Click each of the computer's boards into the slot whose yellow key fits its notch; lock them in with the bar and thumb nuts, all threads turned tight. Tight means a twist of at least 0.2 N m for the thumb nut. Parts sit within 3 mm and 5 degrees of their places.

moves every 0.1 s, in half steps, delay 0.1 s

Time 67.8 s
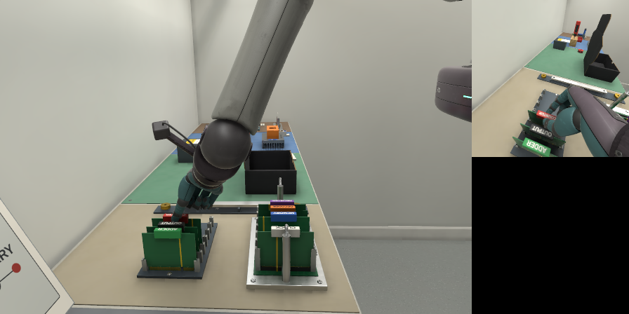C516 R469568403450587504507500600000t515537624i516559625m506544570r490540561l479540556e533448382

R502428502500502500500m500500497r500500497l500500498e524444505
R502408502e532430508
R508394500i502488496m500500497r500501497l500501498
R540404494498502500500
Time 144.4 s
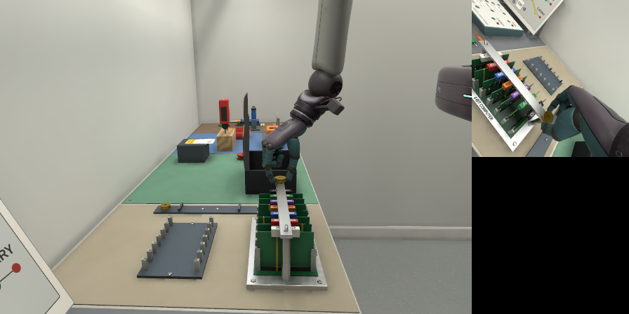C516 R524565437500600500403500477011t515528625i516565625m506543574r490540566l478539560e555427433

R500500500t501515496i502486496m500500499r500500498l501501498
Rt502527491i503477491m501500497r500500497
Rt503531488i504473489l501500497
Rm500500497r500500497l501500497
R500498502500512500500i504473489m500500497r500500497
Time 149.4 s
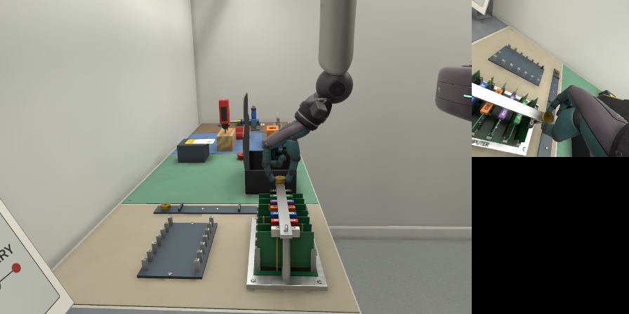C516 R524565437500600500403500526012t515528624i515565626m507544574r490540566l479539559e550426422

Rt501514496i502487496m500500498r500500498l500500499
Rt502525491i504477491m500500497r500500497l500500497
Rt503529489i505473489m500500497
Ri505473488m500500497r500500497l501501497
R502498500500510500500m500500497r500500497
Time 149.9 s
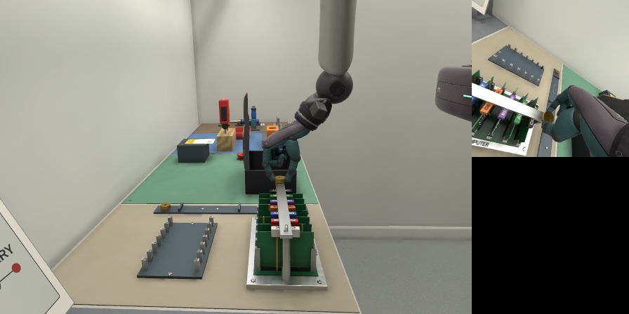C516 R524565437500600500403500526008t516531624i515563625m507544571r490540563l479539556e550426422

R502498500500524500500t502528489i505473488m500500497l501501498
R502498500500536500500m500500497r500500497l500500498
R502498500500540500500
R502498500500542500500t504528489m500500497r499501497l500500498
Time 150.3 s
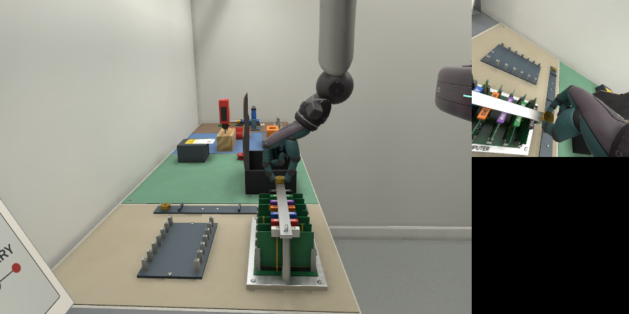C516 R524565437500600499408500539008t514530624i517563625m507544567r491540560l479540554e548426417

R502498500502542500500
R502498500502542500500t507528489m500500497l500501498
R502498500500542500500
R502498502500532500500t510528489m500501498r500501499l500501499
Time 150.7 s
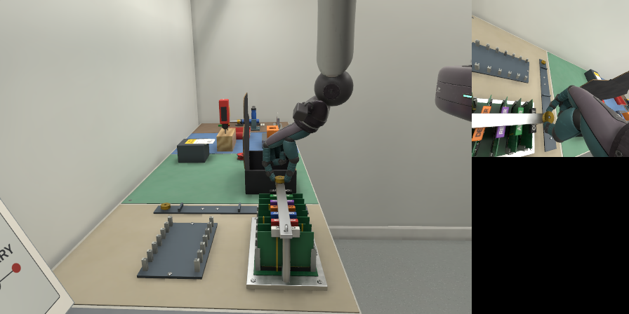C516 R524565436500600500420500561008t510531623i518563625m507544564r490541557l479541552e545427407

hold
Rt513528489r500501499
hold
Rt514529489i502474489r500501499
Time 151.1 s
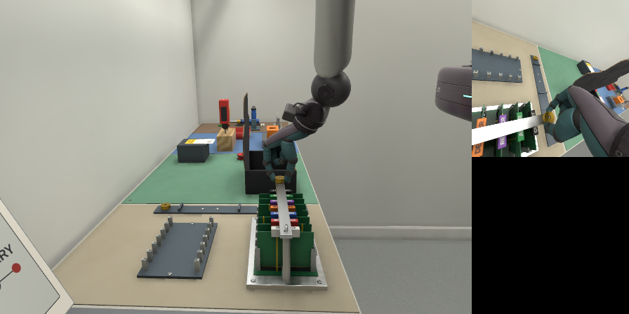C516 R524565436500600500427500569008t509531623i518562625m507545563r490542556l478541551e544427404

R504498501500502500500
R502498502500508500500t515529488
R502498500500516500500
R502498500500522500500
R502498500500526500500t515528488i500473488
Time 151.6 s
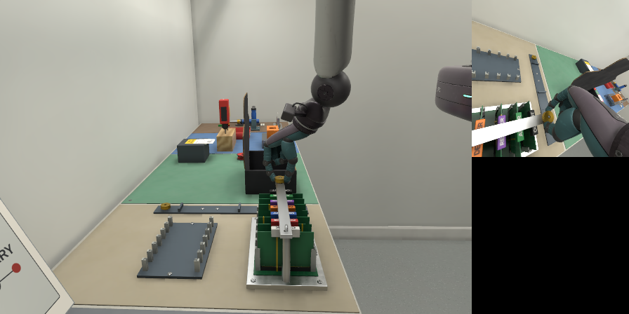C516 R524565437500600500432500574007t510532623i520563625m507545563r490543556l478541551e544427401

R502500500500520500500
Rt517529488
R502498502
R502498502500502500500
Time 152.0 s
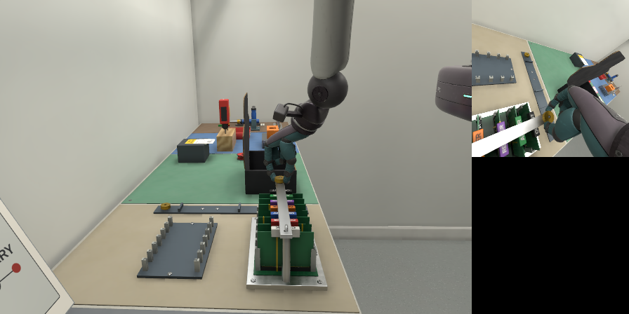C516 R524565437500600500438500579008t511531624i519563625m507545563r490543556l478541551e543427398

Rt518529487i501473488
hold
hold
Rt516530487i503475489
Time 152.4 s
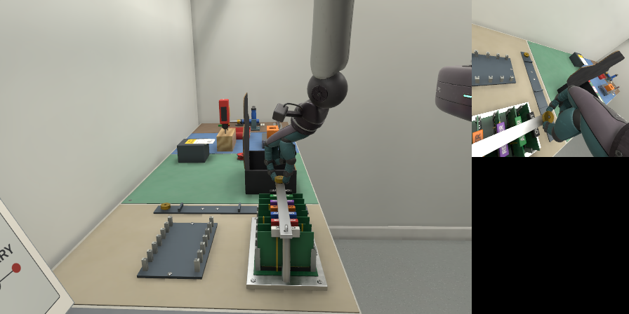C516 R524565437500600500438500579009t514530624i516563625m507545563r490543556l478541551e543427398

R504498501
R502498502
Ri499472487
R498500498
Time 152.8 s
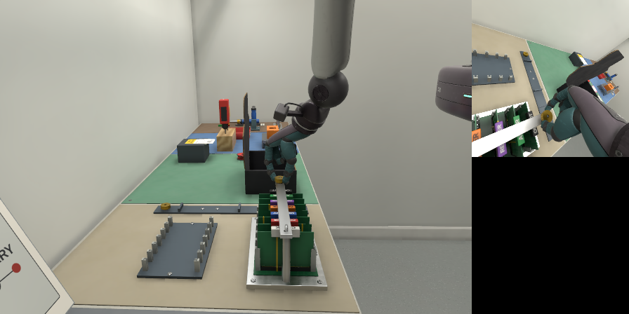C516 R524565437500600500439500579009t517530624i521563625m507545563r490543556l478541551e543427398

hold
Rt513530487i502473488
Rt509520493i500481493
R509498502t492496501i502498499
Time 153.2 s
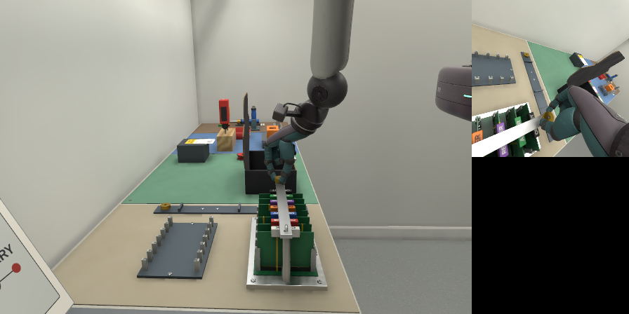C516 R522565437499600500439499579000t528552616i516558624m507545563r490543556l478541551e543428398

R514494497t488476508i502507501
R513492495t490475508i502509502
R516492497t489471507i501511502m500500501r500500501l500500501
R514488497t487466506i499508501m500499505r500500503l500499503
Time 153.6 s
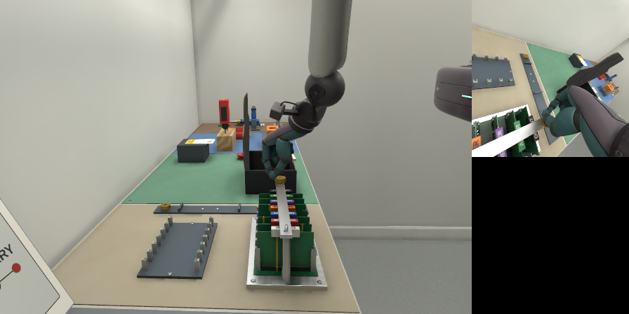C516 R522563437499600500439499579000t525544619i518567626m507545563r490543556l478541551e544426397

R514486499t485463505i498506500m500499506r500499504
R506490499t490473502i498503500m499500506r500498506l501498505
Rt499499501i498502500m499500506r500499504l500500503
Rt503509501m500499505r500501503l500500503
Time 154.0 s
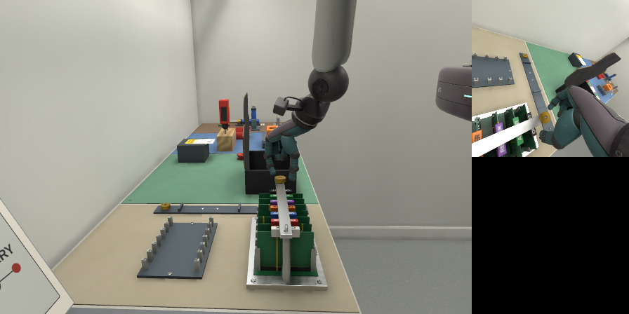C516 R524561437500600500439500579035t511509624i516573626m506544570r490541562l478540556e545424397

Rt504510500m500500502r500500502l500500502
R502498502m500500502r500500502
R498494502t501502500l500500501
R489486506500498500500r500499502l501500501
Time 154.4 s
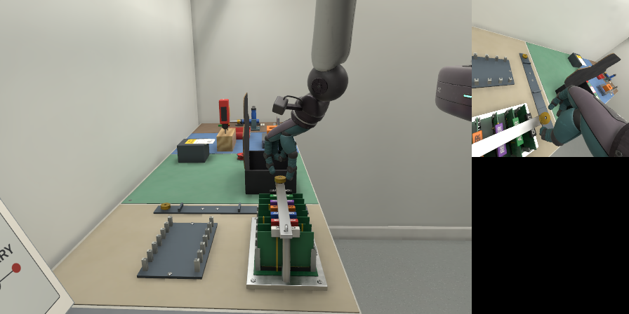C516 R524561437500600500439500579024t515519624i515574626m506544574r490541564l478540558e545424397

R470478512500496500500t500501500
R439480520500492500500
R412488528500488500500l500499501
R393494534500486500500
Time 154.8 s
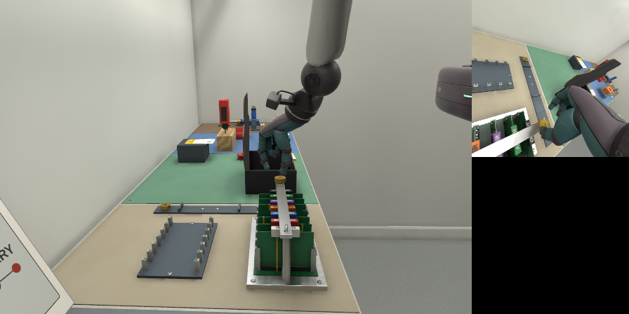C516 R517558439500600500437500577023t515520624i515574626m506544574r490540566l479540559e546423396

R385498539500486500500
R384498540500488502500
R383498538500488502500
R383498538500488502500
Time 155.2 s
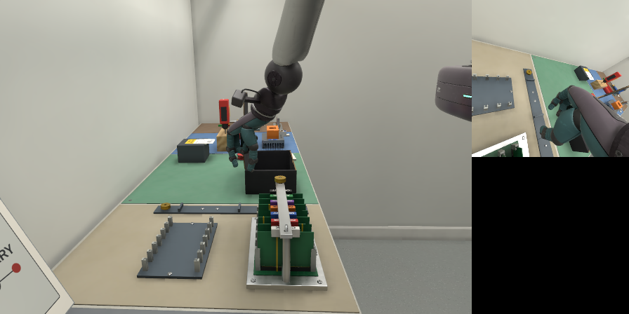C516 R494558446500600500430500572023t515520624i515574626m506544574r490540566l479539560e543428398

R383498538500486500500
R381498538500486500500
R381498538500486502500
R383498538500488502500
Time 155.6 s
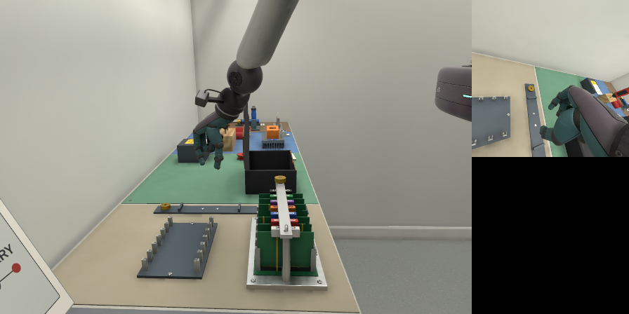C516 R476558452501600500425501566023t515520624i515574626m506544574r490540566l479539560e538436402

R385500537500488502500
R389510537500488502500
R400530532500488502500
R431566522
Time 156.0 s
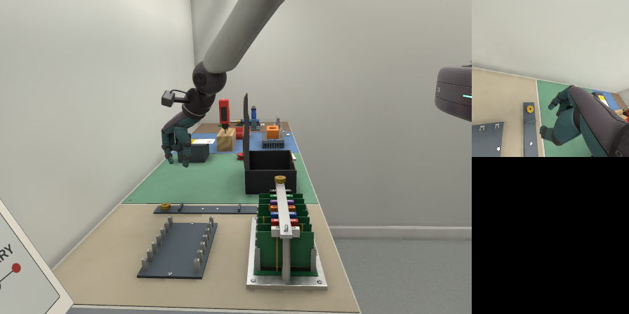C516 R456559458501600500420501561023t515520624i515574626m506544574r490540566l479539560e533449408

R464592511
R489602504
R498592502
R502572500
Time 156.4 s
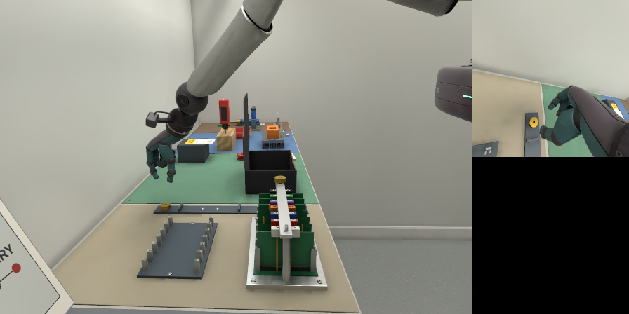C516 R449576460500600500419500559023t515521624i515574626m506544574r490540566l479539560e530466411

R502552500
R502528500
hold
hold
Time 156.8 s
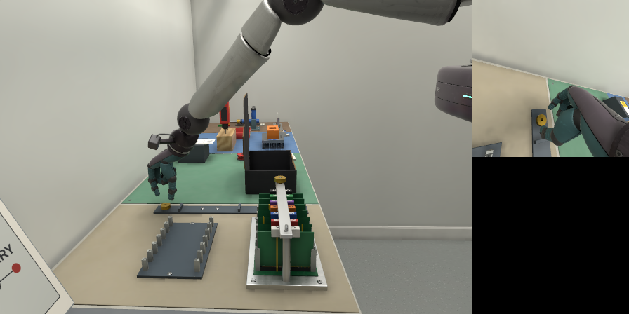C516 R449583460500600500419500559023t515521624i515574626m506544574r490540566l479539560e529472411

hold
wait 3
R504512499t500501500i500497500
R504526499t500506499i500493499m500500499r500500499l500501499
R504536499t500503500i500497500m499500500r499500500l500501500
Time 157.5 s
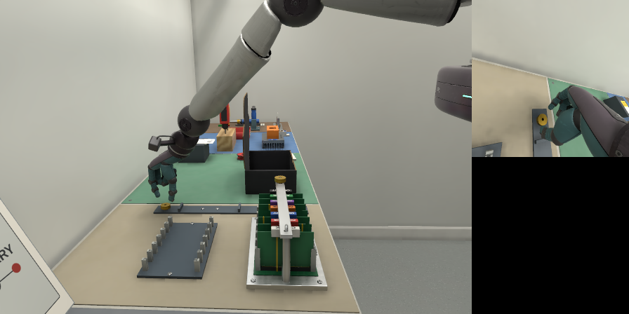C516 R449585460500600500419500559020t515522624i515571626m506544574r490540566l479539559e529474412

R502534500t500504499i500496499m500500499
R502522500t500499500i500501500m500500501
Rl501499500
Rt500498501r501500500
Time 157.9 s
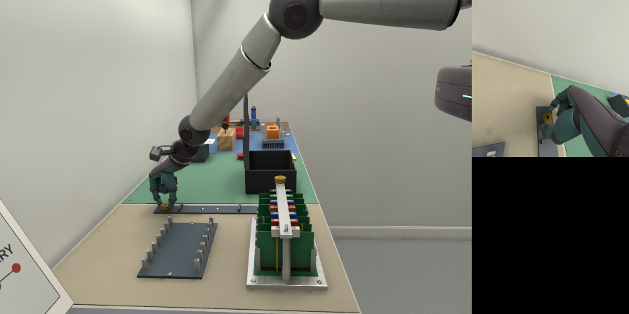C516 R449590460500600500419500559017t515524624i515569625m506543574r489540566l478540560e529478412

Rt500503500i500496500
Rt500504500
Rt500505500i499495500
Rt500504500i500496500
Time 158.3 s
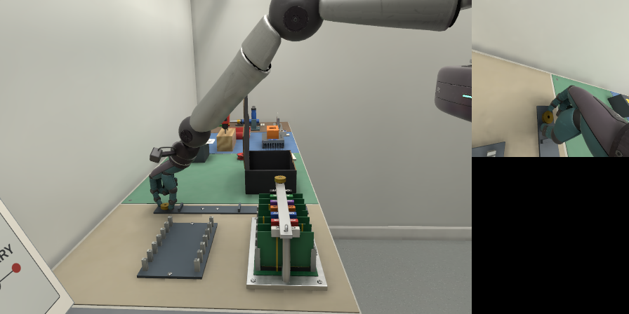C516 R449590460500600500419500559013t515526624i515567625m506543575r490540566l479539559e529478412

Rt500503500i500495500
Rt500501500i500498500
Rt501505499i501494498m500500499r500500499l500501499
Rt501510498i501491497m500500497r500500497l500500498
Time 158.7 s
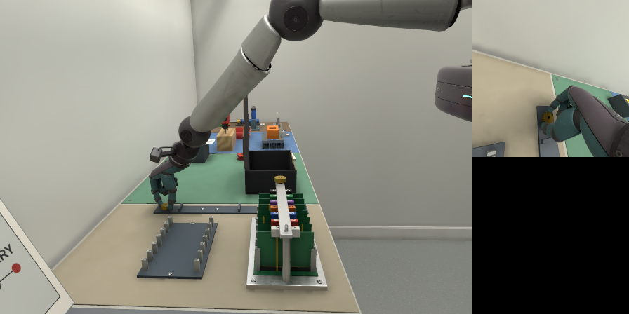C516 R449590460500600500419500559011t515528624i515564626m506543574r490540566l479539559e529478412

R504496499t501511497i502490497l501500497
R502484500t501512497i502489497m500500497r500500497l501500497
R502466500m500500497r500500497
R502442500i501489497m500500497l500500498
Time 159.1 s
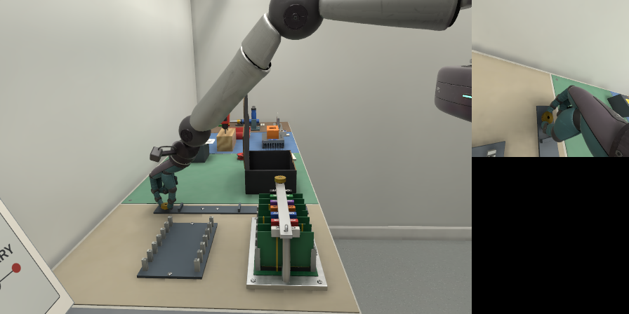C516 R449587460500600500419500559009t515529624i516563625m506544570r491540561l479539556e529476412

R502422502m500500497r500500497l500500498
R502398502
R504382499m500500497r499500497l500501498
R509374494
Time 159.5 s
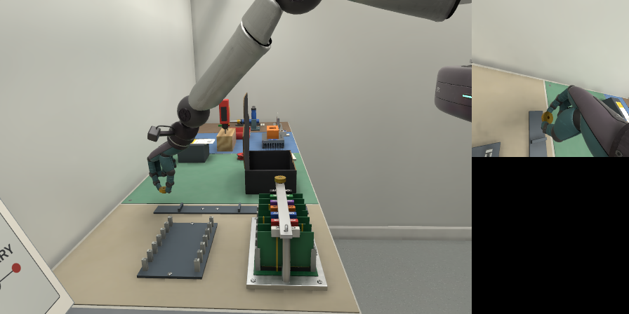C516 R449572460500600500419500559010t515529624i515563625m506544567r490540559l479540553e530462411

R517380482500496498500m500500497r500501498l500501498
R538412458500492498500
R562448431500488500500m500501498r500501499l500501499
R580480411500484500500
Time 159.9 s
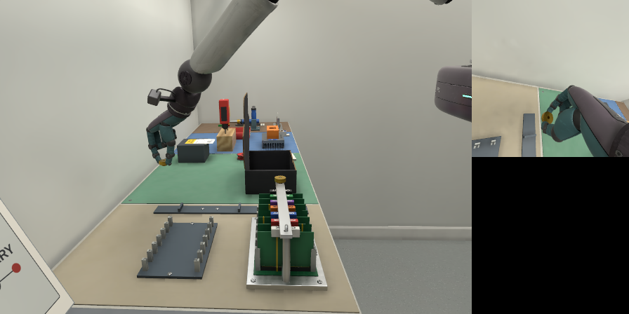C516 R454556454500600500417500556010t515529624i515563625m506544564r490541557l479541551e535444407

R585492403500482500500
R587498403500482498500m500501499r500502499
R585498403500484498500
R587500403500484500500
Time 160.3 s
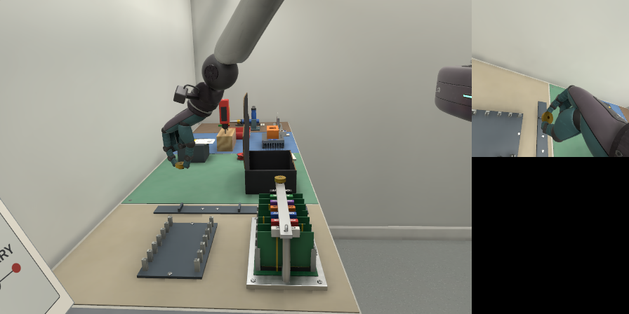C516 R469555437500600500412500547010t515529624i515563625m506545563r490542556l478541551e541432403

R586498401498484500500
R587500403498484500500
R585498403498482498500
R585500405500482498500
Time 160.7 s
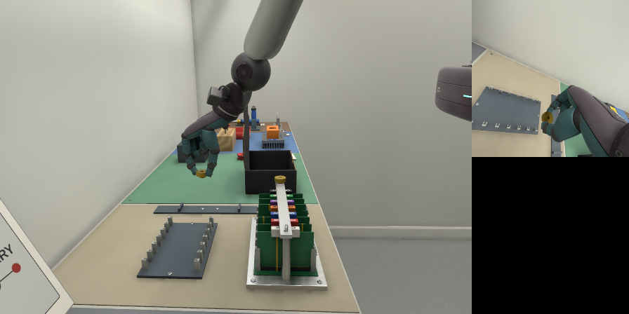C516 R485555418500600500407500537010t515529624i515563625m506546563r490543556l478541551e546424399

R585498403500482500500
R587500403500484500500
R587498403500484500500
R587500403500484498500
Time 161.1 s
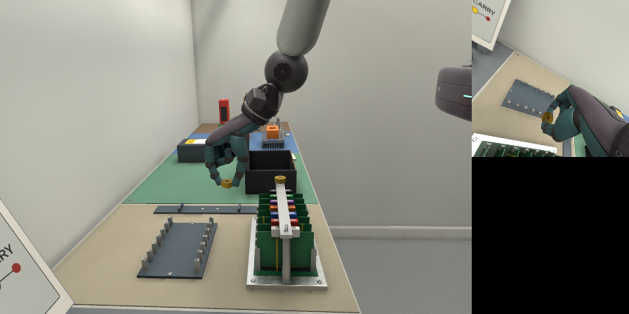C516 R498555403500600500404500529010t515529624i515563625m506546563r490543556l478541551e549419391

R585498403500484500500
R585500405500484500500
R584500408500484500500
R574504420498486498500
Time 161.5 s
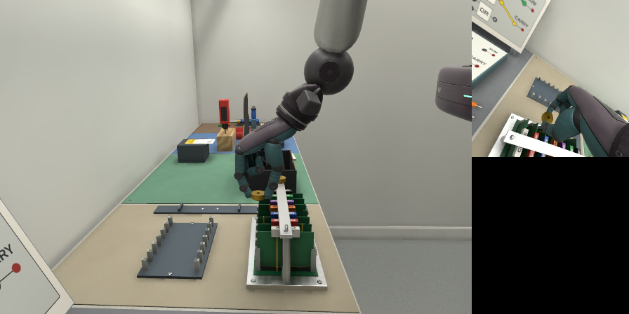C516 R512555387499600501402499519010t515529624i515563625m506546563r490543556l478541551e553417382

R560510435498488498500
R540520457
R524528477500496500500
R512524489500498500500
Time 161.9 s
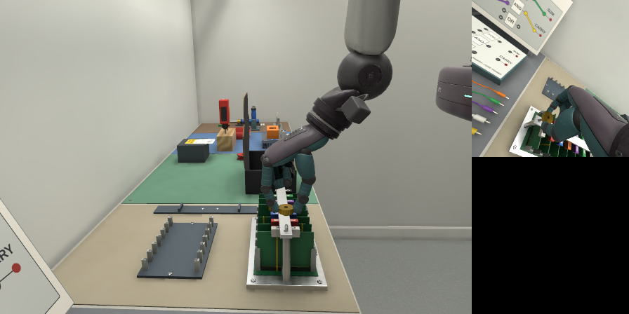C516 R520558377500600500401500514010t515529624i515563625m506546563r490543556l478541551e552419376

hold
hold
hold
hold
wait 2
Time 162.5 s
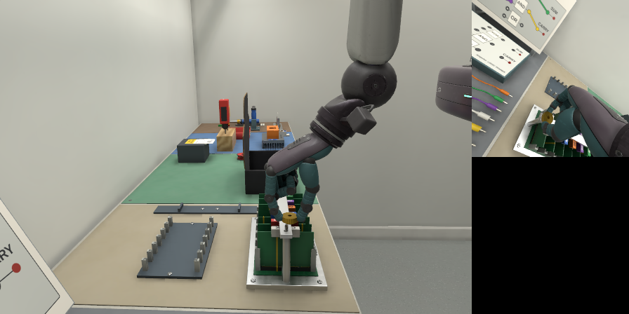C516 R520560377500600500401500513010t515529624i515563625m506546563r490543556l478541551e551421375

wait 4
R501500504
R499504504
R497506507
R497506507
R499506506
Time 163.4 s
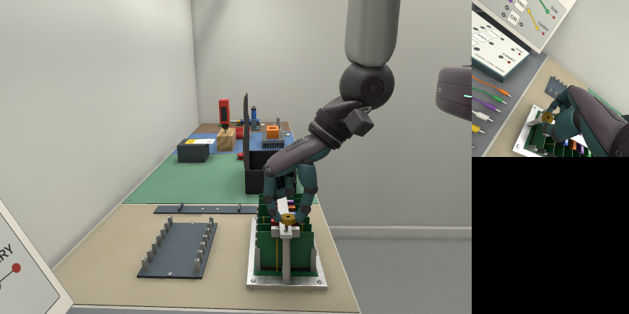C516 R520561378500600500401500513010t515529624i515563625m506546563r490543556l478541551e550422376

R501504504
R501504504
R502504502
R502506502
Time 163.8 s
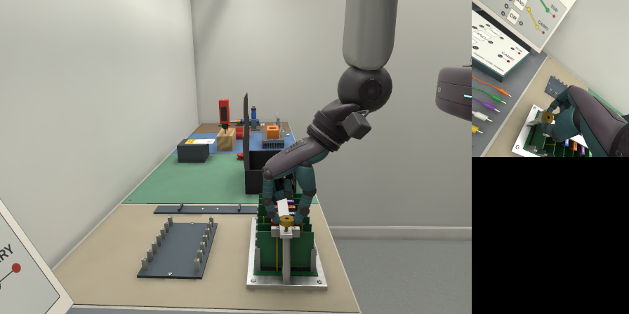C516 R519562378500600500401500513010t515529624i515563625m506546563r490543556l478541551e549423376

hold
R502506502
R502506502
R502508502
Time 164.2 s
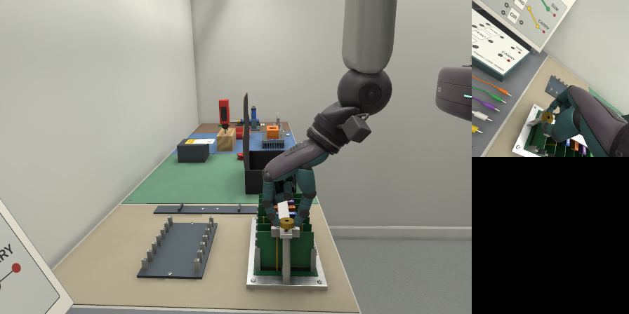C516 R519563378500600500401500513010t515529624i515563625m506546563r490543556l478541551e548424376

R502508502
hold
R502498502
hold
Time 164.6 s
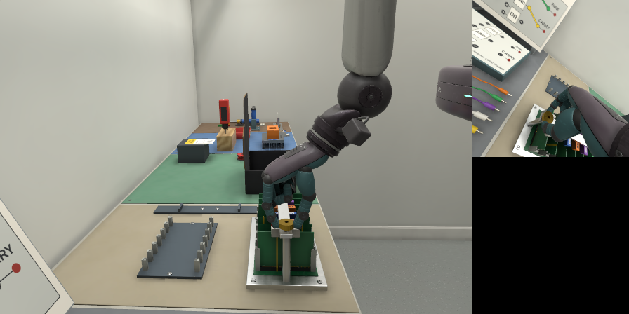C516 R519563378500600500401500513010t515529624i515563625m506546563r490543556l478541551e547424376

hold
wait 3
R507500503t501508498i501493498
R509500502t500502500i500498500
R513500502t500498500i500501500
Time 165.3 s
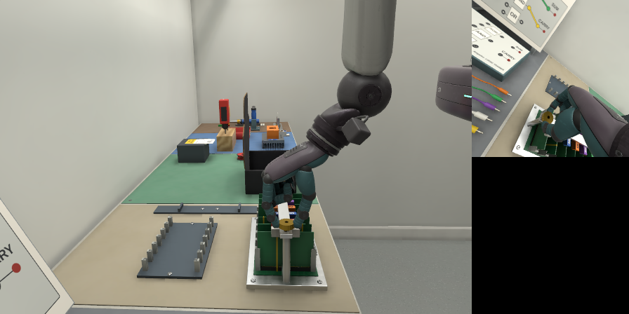C516 R519563378500600500401500513010t516529624i515564625m506546563r490543556l478541551e548424376

R515500501t500496500i500503500
R518500500t500492500i500505499m500500501r500500501l500500501
R523502502t500489500i500511499m500499505r500500503
R529500511i500510499m500498507r500499503l501498505
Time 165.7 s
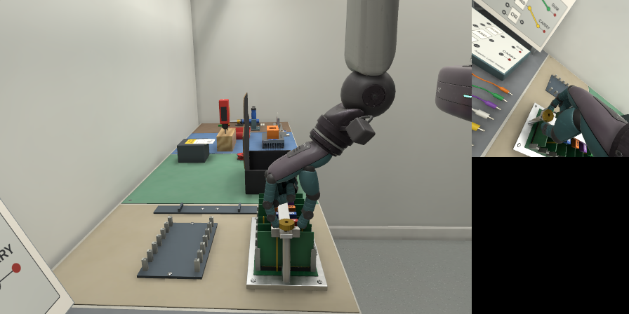C516 R521563378500600500401500513020t515524624i515572626m506545563r490543557l478541552e548424376

R532500518i500507499m500498508r500498507l500499503
R537500521m500500506
R538500517t500499500i500498500m500500504r499500504l501499503
R533500504i501495500r499500502
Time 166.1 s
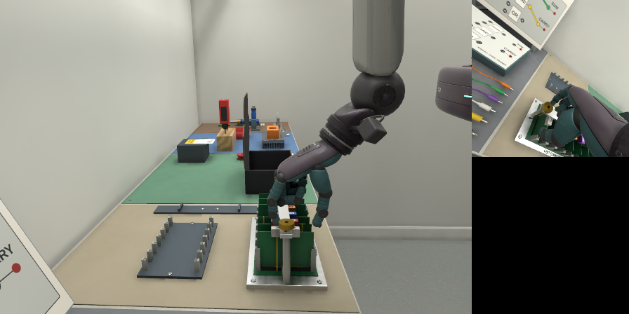C516 R526564380500600500401500514032t515517624i515585624m506544573r490540564l478540555e547425378

R525500491i501492500r500500502l501499503
R514500479i501490500
R504500471i502489501l500500501
R493500465i503490501l500500501
